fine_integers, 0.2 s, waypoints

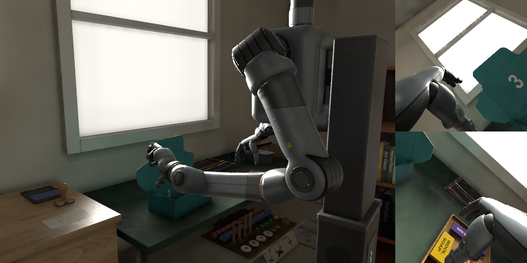R 421 -369 927, 2 1 -100, 100 -2 2, 85, tips 16 -4 124, 28 97 125, 6 98 124, -13 40 67. L 455 183 1012, 84 -15 -52, -48 24 -85, 96, tips 17 13 122, 29 -104 124, 6 -107 125, -13 -41 67. Base. Camera -290 869 1296, 63 -76 -16, -77 -63 0
42125,-36906,92706,22372,22002,306,8502,1645,-380,12368,2820,9734,12488,560,9809,12428,-1310,4015,6677,45530,18284,101164,-13129,18438,-9134,9600,1711,1323,12177,2884,-10391,12420,560,-10708,12454,-1314,-4067,6672,0,0,0

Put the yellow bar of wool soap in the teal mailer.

41699,-37967,92592,23232,21119,115,8529,1658,-372,12371,2838,9784,12453,560,9805,12433,-1317,4069,6637,45434,18916,101512,-14088,16299,-10043,9600,1742,1262,12142,2873,-10559,12381,560,-10671,12435,-1316,-4066,6682,3,1,-1
